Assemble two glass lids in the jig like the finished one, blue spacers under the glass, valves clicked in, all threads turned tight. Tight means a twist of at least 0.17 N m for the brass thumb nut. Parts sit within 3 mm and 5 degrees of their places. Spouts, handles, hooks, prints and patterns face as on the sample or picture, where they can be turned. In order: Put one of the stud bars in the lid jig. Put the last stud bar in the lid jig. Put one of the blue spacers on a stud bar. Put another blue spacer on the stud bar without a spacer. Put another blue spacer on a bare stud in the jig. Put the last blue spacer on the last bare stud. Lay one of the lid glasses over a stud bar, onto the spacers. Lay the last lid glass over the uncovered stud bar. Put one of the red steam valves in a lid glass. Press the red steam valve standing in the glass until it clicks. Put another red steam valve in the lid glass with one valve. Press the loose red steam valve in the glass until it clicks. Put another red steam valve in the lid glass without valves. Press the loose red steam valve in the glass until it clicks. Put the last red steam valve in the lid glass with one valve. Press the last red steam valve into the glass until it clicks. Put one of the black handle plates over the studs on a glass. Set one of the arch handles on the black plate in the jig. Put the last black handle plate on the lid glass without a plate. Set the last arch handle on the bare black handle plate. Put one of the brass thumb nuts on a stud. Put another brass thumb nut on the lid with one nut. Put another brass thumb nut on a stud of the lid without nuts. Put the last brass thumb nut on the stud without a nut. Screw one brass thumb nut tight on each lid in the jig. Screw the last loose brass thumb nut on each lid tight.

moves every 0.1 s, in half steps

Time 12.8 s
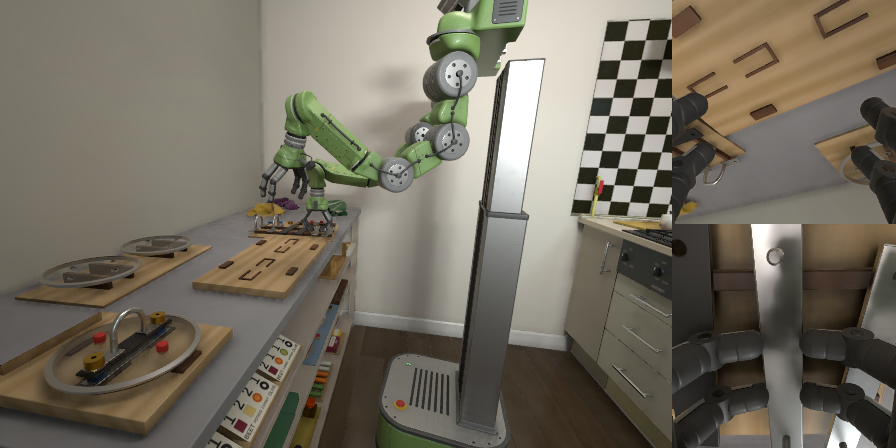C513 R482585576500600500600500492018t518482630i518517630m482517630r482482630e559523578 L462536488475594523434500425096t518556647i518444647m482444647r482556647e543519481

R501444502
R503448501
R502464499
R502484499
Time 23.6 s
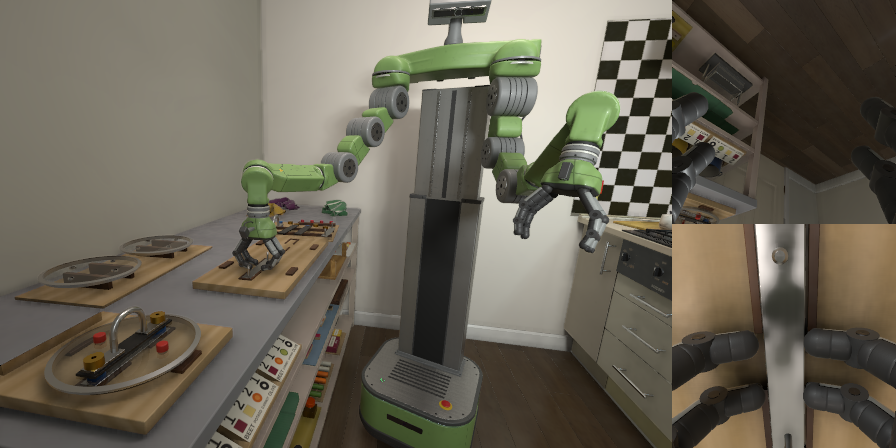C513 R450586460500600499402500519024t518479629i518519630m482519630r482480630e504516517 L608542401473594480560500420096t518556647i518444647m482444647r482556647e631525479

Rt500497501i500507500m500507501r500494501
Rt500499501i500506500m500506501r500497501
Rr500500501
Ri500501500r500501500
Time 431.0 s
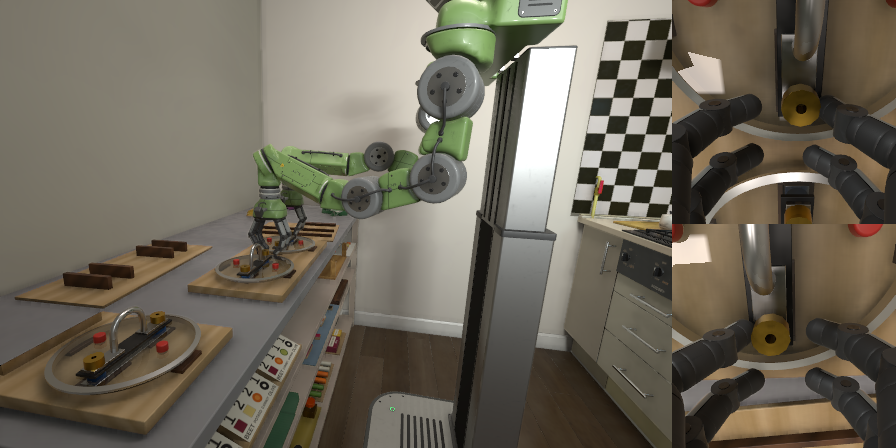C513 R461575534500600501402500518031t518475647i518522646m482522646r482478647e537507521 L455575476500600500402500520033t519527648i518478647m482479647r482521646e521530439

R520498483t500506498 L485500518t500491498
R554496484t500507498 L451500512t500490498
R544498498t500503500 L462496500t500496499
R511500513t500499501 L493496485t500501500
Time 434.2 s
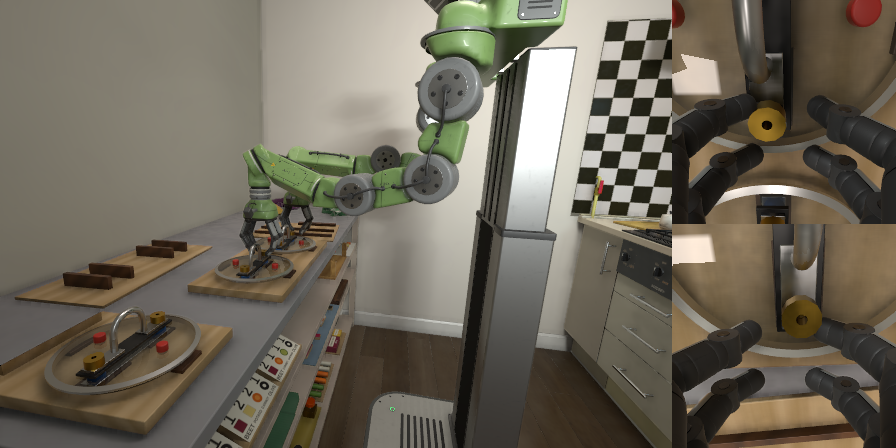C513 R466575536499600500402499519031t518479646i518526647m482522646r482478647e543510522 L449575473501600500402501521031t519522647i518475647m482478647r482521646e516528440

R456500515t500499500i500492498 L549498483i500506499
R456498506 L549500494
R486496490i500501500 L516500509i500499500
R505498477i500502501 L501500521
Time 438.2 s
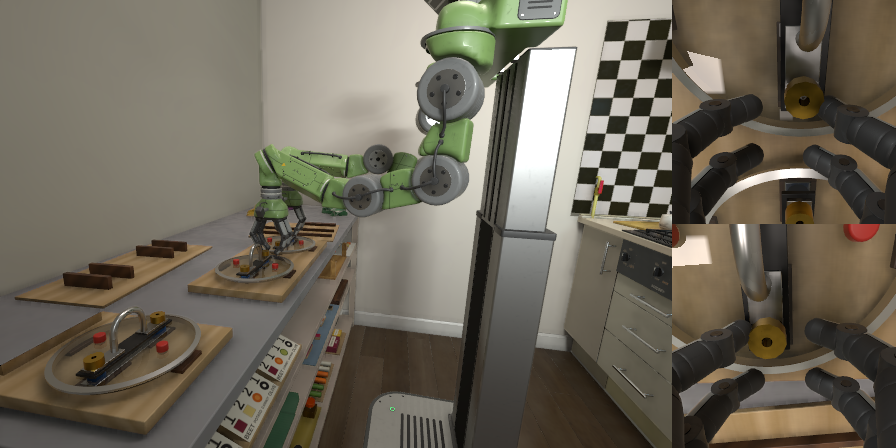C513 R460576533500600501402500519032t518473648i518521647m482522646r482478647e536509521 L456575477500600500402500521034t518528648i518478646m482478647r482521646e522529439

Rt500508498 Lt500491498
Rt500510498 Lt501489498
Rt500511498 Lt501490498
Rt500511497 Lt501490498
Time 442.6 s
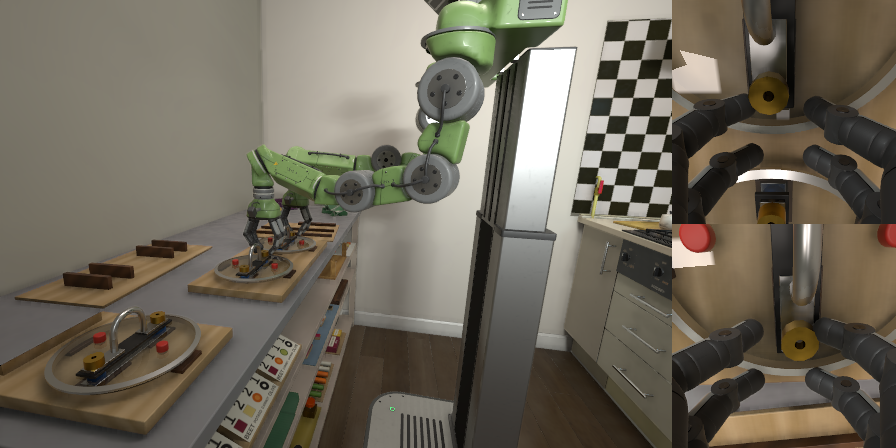C513 R465576533499600500402499519030t519480646i518526647m482522646r482478647e542509521 L450576477501600500402500521029t518520646i518475647m482478647r482521646e517527441

R508498525i500494499 L495498472
R519500519t500499500 L486498477i500506499
R509500514i500493499 L496498482
R469498515i500492498 L534498482i500507499
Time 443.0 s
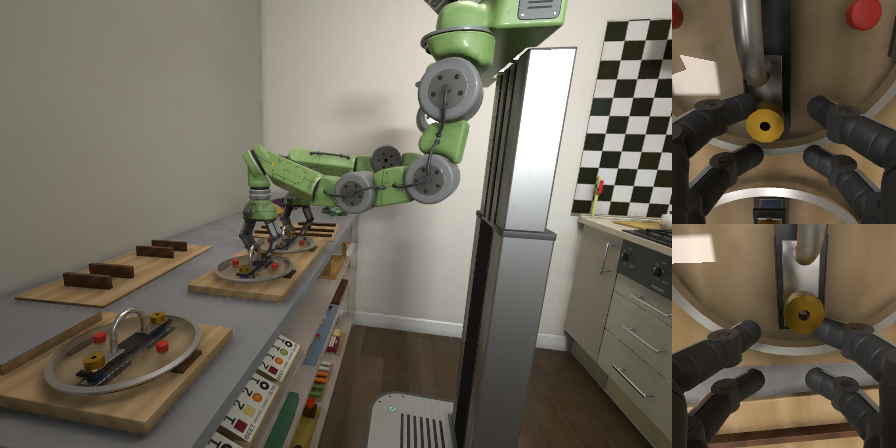C513 R467576537500600500402499519030t518478647i518525647m482522646r482478647e543510522 L449576473500600500402500521030t518522647i518476647m482478647r482521646e517527439

R449498511 L554498486i500506499
R471496495i500499500 L530500502i500501500
R500498481i500502501 L504498518i500498500
R506498473i500503501 L500500525
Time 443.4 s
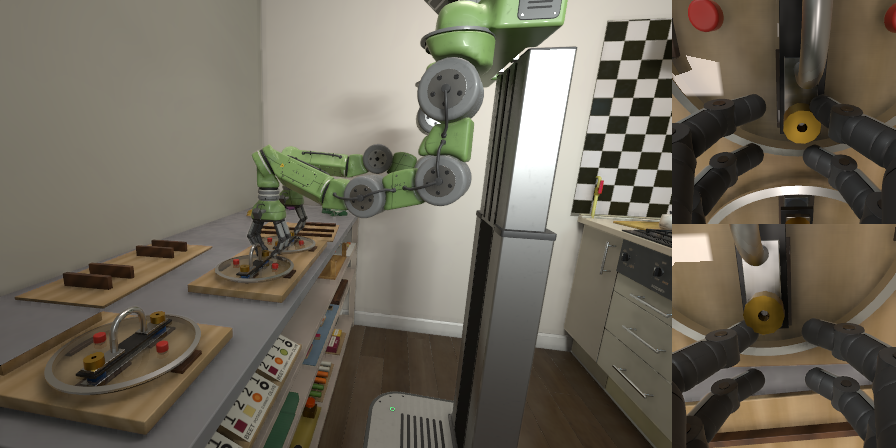C513 R461576537500600501402500519027t518477647i518520646m482522646r482478647e537509523 L455575473500600500402500521028t519524647i518480646m482478647r482521646e522529438

R497498472 L509498527t499498499
R485498475t501503499 L520500521
R482498483 L522500514t499494498
R487498492t501507498 L515500506t500492498
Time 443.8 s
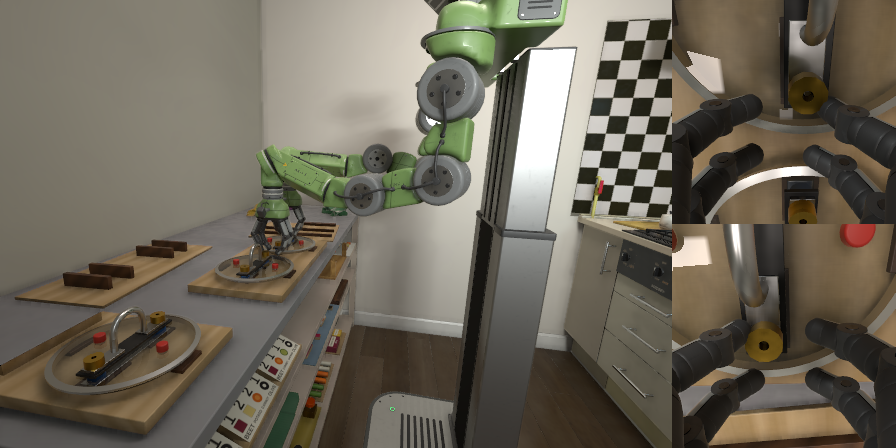C513 R459576533500600500402500519033t518473648i518521647m482522646r482478647e535509521 L456575477500600500402500521034t518528648i518478646m482478647r482521646e523528439

Rt500509498 Lt500490498
Rt500510497 Lt501490497
R500496500t499509497 Lt501491497
Rt499509497
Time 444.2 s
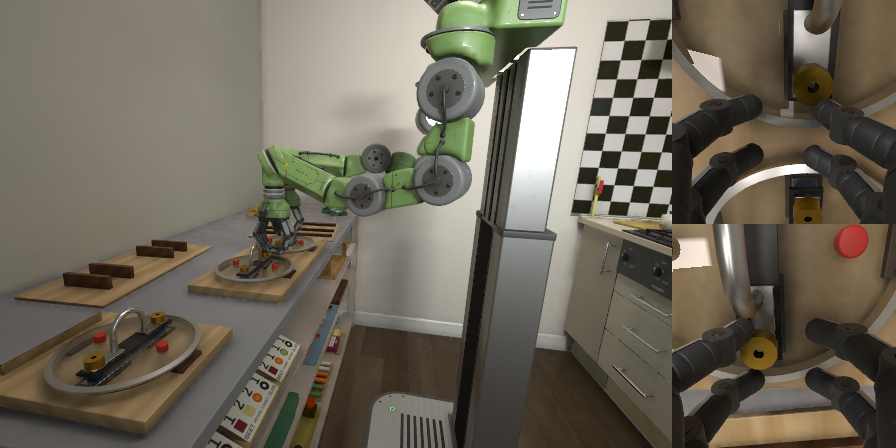C513 R458576532500600500402500519031t519475647i518522647m482522646r482478647e535508521 L457575478500600501402500521030t518524647i518478646m482478647r482521646e523529439

Rt499510498 Lt501492498
R504496501 L499500496t501492498
R534496495t499509498e530516496 L469500502e494496502
R559496493 L443500507
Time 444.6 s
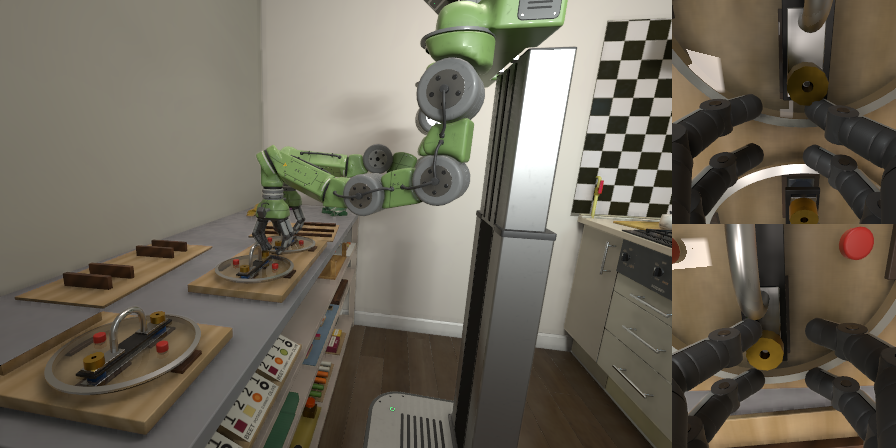C513 R461576531500600500402500519023t519482646i518522647m482522646r482478647e538510521 L455576478500600501402500521023t518518645i518478646m482478647r482521646e521528440

R542498500 L459496497
R509498514t500496501 L493494485t500504501
R499500523t500494502 L504498475t500506502
R506500525t500494502i500496499 L499500471i500504499
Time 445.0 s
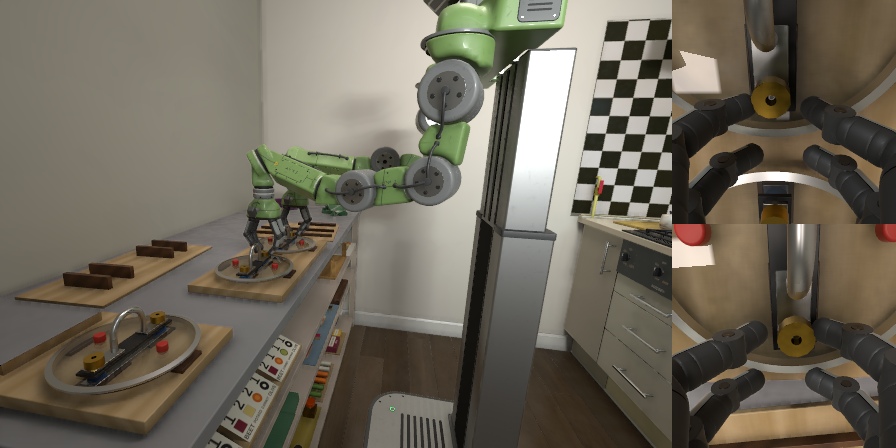C513 R465575533499600500402499519026t518483645i518525647m482522646r482478647e542511521 L450575477500600500402500521027t519517645i518475647m482478647r482521646e517526440

R516500522i500495499 L487500475t500503501i500505499
R516498516i500494498 L487498481i500506499
R484498514 L522496484
R449498513i500493498 L554498486i500507499
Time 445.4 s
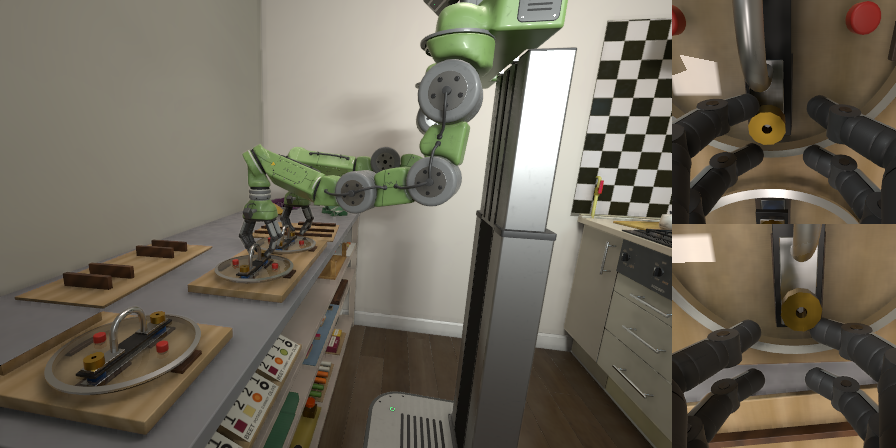C513 R465576538500600500402500519028t518478647i518522646m482522646r482478647e542511522 L450575472500600500402500521028t519522646i518478647m482478647r482522646e518527438

R462496500i500498500 L541500497i500502500
R495498485i500501501 L508500512i500499500
R506498475i500502501 L499500523i500497500
R499498473t501501499 L507500527
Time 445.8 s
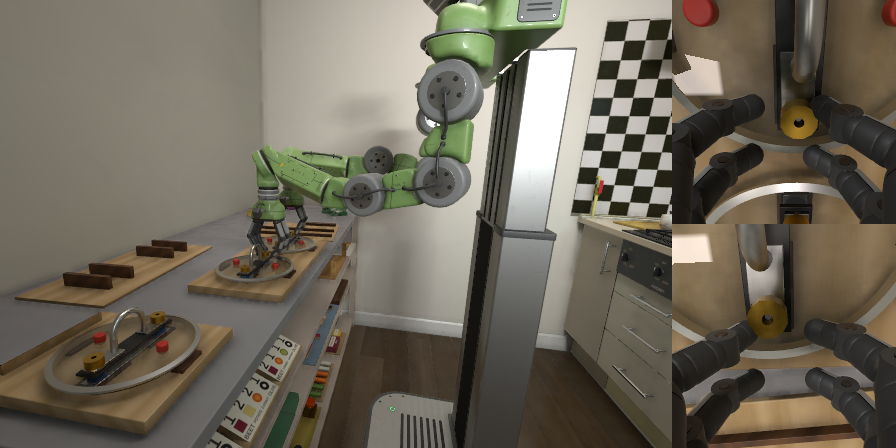C513 R461576537500600501402500519028t518477647i518521646m482522646r482478647e537510522 L454575473500600500402500521028t519524647i518480646m482478647r482522646e522528438

R487498475t501502499i500501500 L517500524t499497499
R487498479t501504498 L517500518t499495499
R520496483t501507498 L484500514t499493498
R552496485t500508498 L451500512t500492498
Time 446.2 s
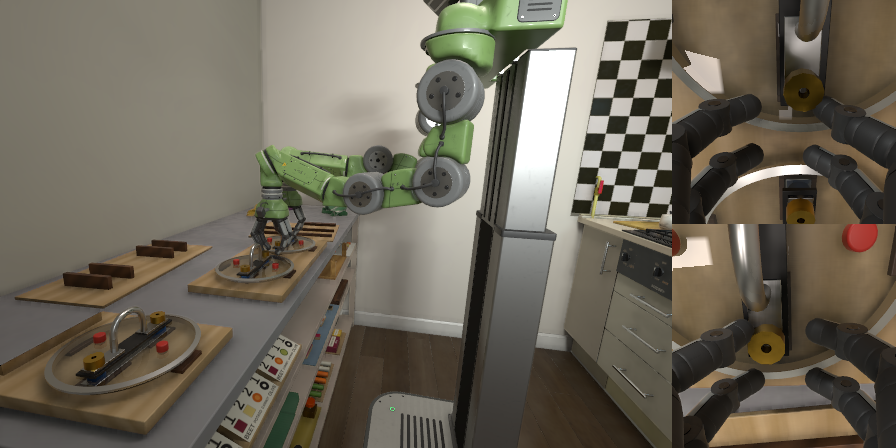C513 R461575532500600500402500519029t519477646i518522647m482522646r482478647e538510521 L455576478500600500402500521029t518523647i518478646m482478647r482522646e521527440

R542498499t500503500 L464496500t500497499
R511500513t499499501 L496498487t500501500i500501500
R499502523 L504500475t500502501i500506499
R504500524i500495499 L499500473
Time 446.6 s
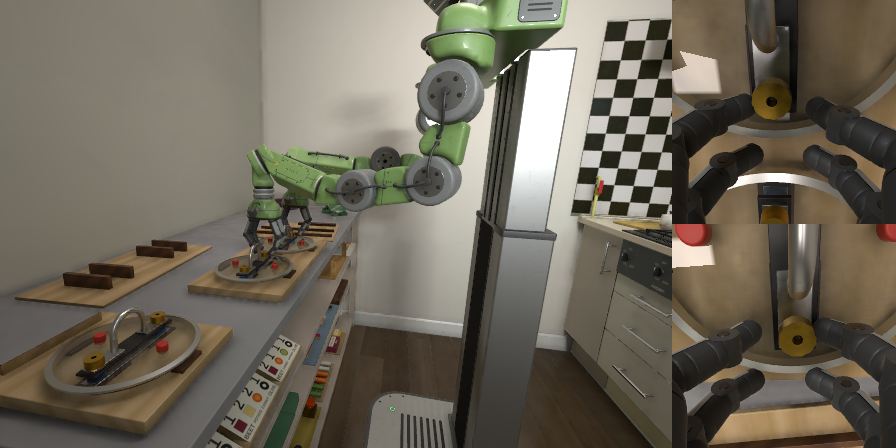C513 R465576533499600500402499519031t518479647i518526647m482522646r482478647e542510521 L450576476500600500402500521030t518521646i518475647m482478647r482522646e517526440

R516498522t500499500i500494499 L488498477i500505499
R516498516 L487498481i500506499
R484498514i500493498 L521498482i500507499
R449500513 L554498486i500507499
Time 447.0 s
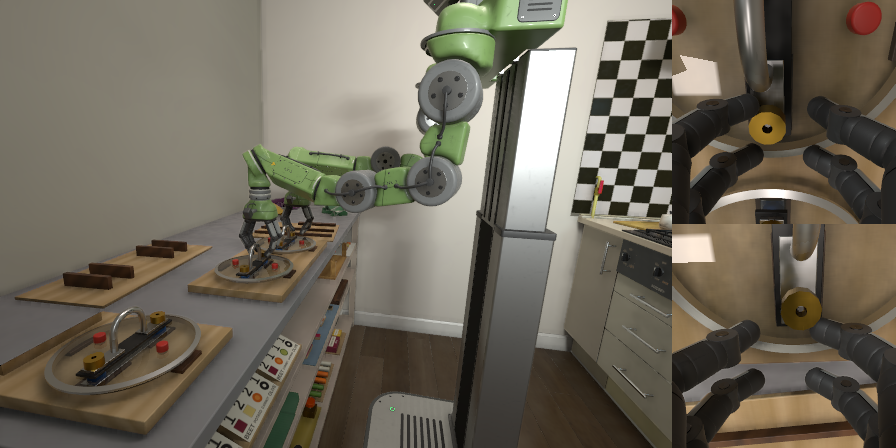C513 R465576538500600500402500519028t518478647i518522647m482522646r482478647e542510523 L450575472500600500402500521028t518522647i518478647m482478647r482522646e518527438

R462498500i500498499 L542500499i500502499
R495496485i500502501 L509498514i500498500
R506498475 L499500523
R499498471 L507500527
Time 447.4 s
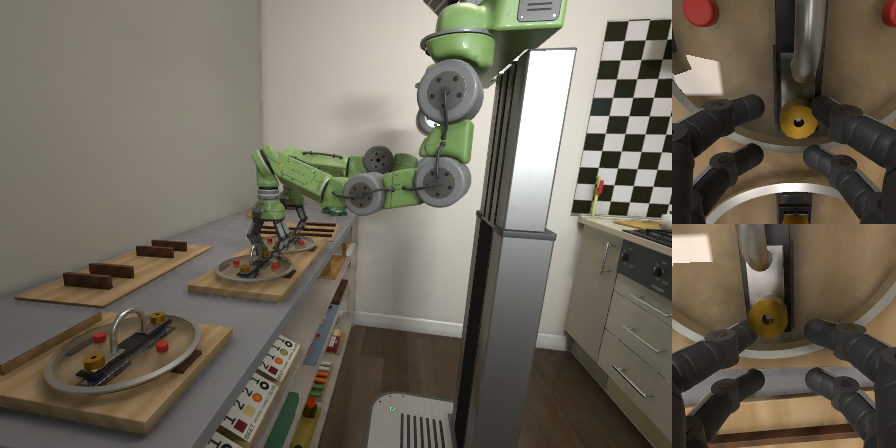C513 R461576537500600501402500519028t518476647i518520646m482522646r482478647e538510522 L454575473500600500402500521028t519524647i518480646m482478647r482522646e522528438

R487498475t501503499 L517500524t500497499
R483496482t501504499 L520500516
R503496491t501506499 L501500508t500493498
R524496496t500508498 L479500501t500491498
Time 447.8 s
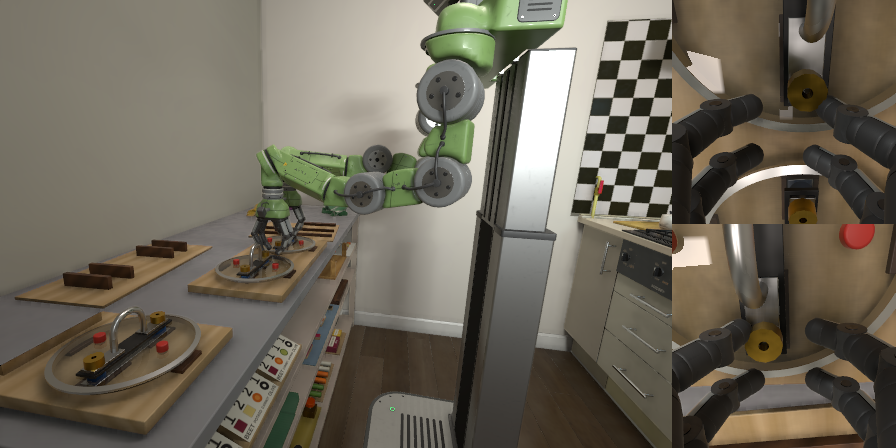C513 R459576533500600500402500519033t519473647i518521647m482522646r482478647e537510521 L457575477500600500402500521033t518527648i518479646m482478647r482522646e522527440

R523498499t500508498 L480500496t500492498
Rt500503499
R504498499t500499501 Lt500501500
Rt499497501 Lt500503501
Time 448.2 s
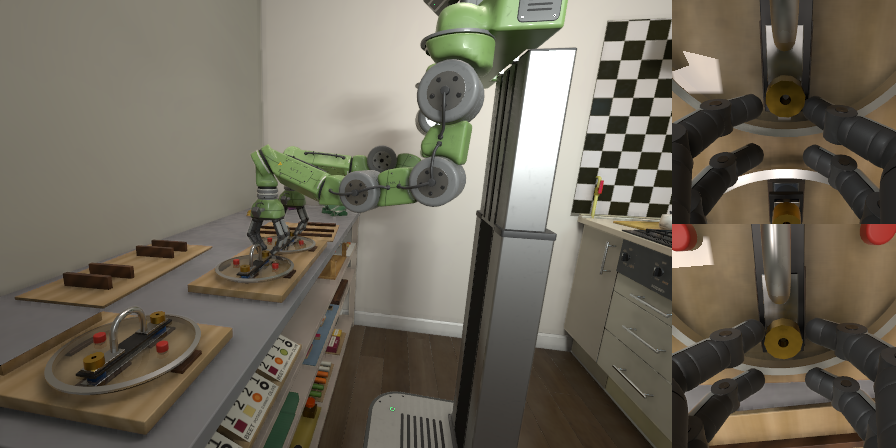C513 R463575532500600500402499519024t519481646i518521647m482522646r482478647e540510521 L453575477500600500402500521024t518519646i518479646m482478647r482522646e520527440

R502500499500496500500 L500500500500496500500t500504501
R499500504500472500500 L497500497500474500500t500502501
R496502508500448500500t500499500 L493502492500448500500
R494502508500436500500 L490502489500436500500
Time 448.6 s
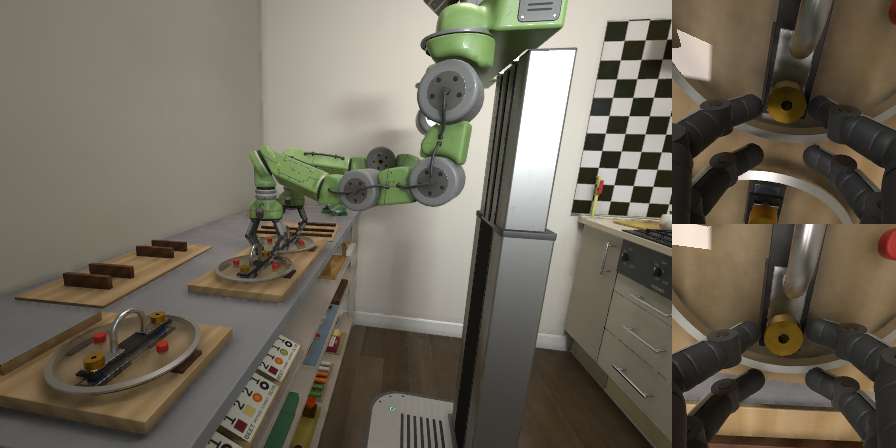C513 R462576533500600500400500500027t518478647i518521647m482522646r482478647e539511521 L452576477500600500400500502028t518522647i518479646m482478647r482522646e519526440

R494502508500438500500t500503500i500497500m500498500r500503500 L489502487500438500500t500497500i500502500m500503500r500498500
R496500506500462500500t500505500i500495500m500496500r500505500 L493500492501460502500t500494500i500504500m500505500r500495500
R500500500501486502500i500495500m500496500r500505500 Li500504500m500505500
Rt500505500i500498500m500496500r500505500 L502498499500498500500t500495500i500499500m500505500r500495500
